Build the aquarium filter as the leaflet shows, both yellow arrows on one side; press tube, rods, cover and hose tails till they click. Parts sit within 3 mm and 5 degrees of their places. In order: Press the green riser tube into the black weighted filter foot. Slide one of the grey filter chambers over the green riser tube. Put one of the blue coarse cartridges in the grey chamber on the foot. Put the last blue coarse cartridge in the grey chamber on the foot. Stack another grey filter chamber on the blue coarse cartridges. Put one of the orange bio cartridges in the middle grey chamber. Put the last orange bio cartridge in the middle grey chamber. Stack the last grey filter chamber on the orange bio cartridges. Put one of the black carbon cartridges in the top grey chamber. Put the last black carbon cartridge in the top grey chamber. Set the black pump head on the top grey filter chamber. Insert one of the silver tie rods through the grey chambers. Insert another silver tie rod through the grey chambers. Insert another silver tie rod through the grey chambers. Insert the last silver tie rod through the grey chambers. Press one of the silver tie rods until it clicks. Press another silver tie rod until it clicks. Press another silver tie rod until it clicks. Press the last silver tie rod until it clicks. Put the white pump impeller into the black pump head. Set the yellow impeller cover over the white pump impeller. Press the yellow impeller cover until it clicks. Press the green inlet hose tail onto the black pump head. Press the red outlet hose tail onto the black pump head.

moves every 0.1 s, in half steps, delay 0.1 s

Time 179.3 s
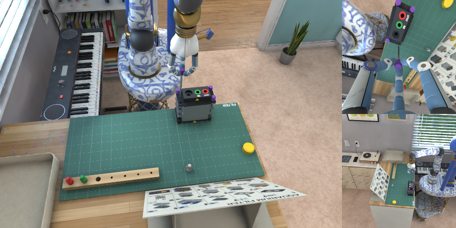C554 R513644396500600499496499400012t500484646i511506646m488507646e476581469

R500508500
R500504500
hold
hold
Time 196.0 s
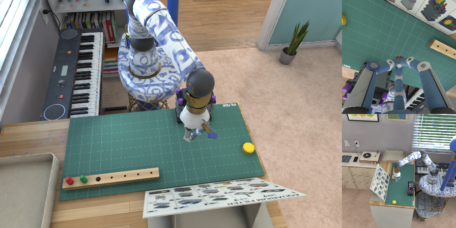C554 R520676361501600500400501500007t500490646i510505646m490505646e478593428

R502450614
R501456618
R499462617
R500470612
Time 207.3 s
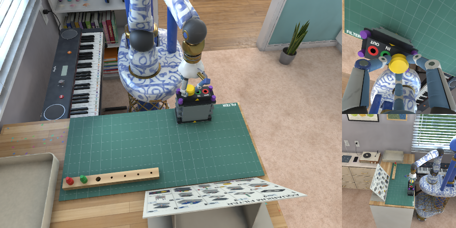C554 R521675403502600498400502500038t500473646i523513646m476513646e477581467

hold
Rm513493495
hold
Rt500494500i504502500m496502500
Ri503502499
Rt500495499i503502499m497502499
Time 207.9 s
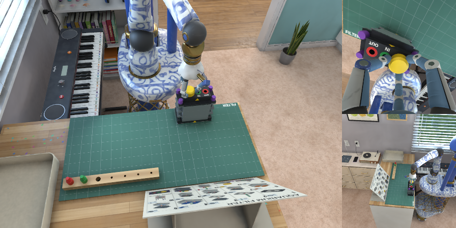C554 R521675403502600498400502500041t500470646i524513646m475513646e477582467

Rt500496500i504503500m496502500
Rt500499501i504503501
Rm498502501
hold
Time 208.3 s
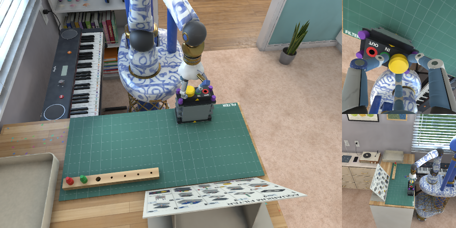C554 R521675403502600498400502500052t500466647i529517646m471517647e477582467

hold
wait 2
R500484500
R500470500
R499466502
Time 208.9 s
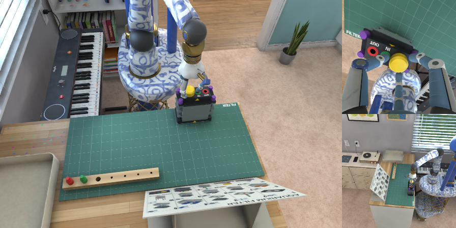C554 R521672403503600498400503500052t500466647i529517646m470517647e477581468

R499472502
R500484500
hold
R500500500
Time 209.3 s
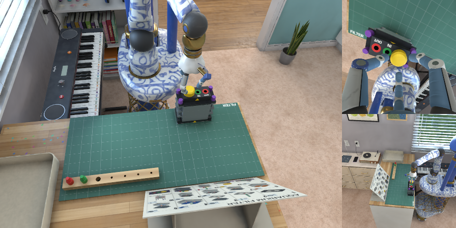C554 R521669403502600498400502500052t500466647i529517646m470517647e477581470

hold
Rt500506501i497498501m504498501
Rt500504502m503498501
Rt500504501m503498501
Rt500504501i497498501m503498501
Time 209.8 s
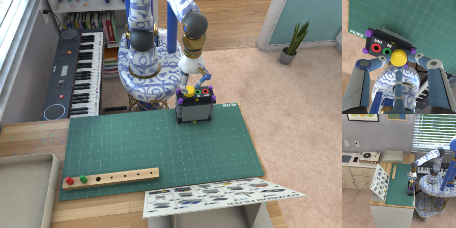C554 R521669403502600498400502500045t500471648i526515647m473515648e477581470

Rt500505501i497498501m503499501
Rt500506500i497498501m503499501
Rt500507499i497498501m504498501
Rt500508498i497498500m504498500
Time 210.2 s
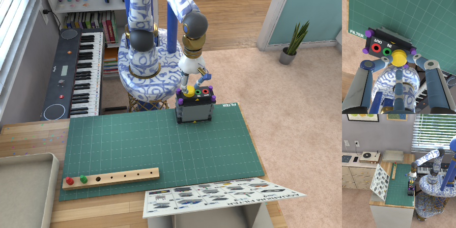C554 R521669403502600498400502500035t500478648i523513649m477514649e477581470

Rt500508498i496498500m505497499
Rt500506499i495497500m505497499
Ri495497499m505497499
Ri495497499m505497499
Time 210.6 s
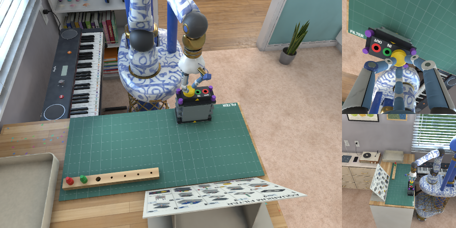C554 R521669403502600498400502500021t500486647i518511649m482510648e477581470

Ri494497499m505497499
R500502500i495497499m505497499
R500512500m503498499
R500524500i498499499
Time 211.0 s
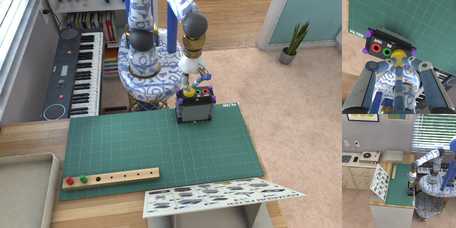C554 R521670403502600498400502500013t500486647i513507647m488507647e477581470

R500528500
R500530500
R500530500
R500526500i499498501m500499502
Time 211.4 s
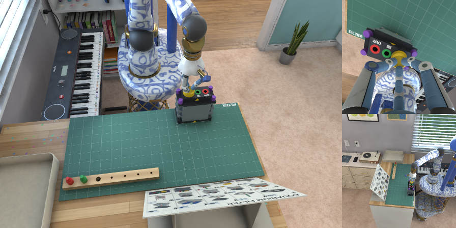C554 R521671403503600497400503500012t500487646i512508646m488507646e477581469

R500514500m500498503
R500502500t500499502i499497502
R500490500m499499503
R501482498
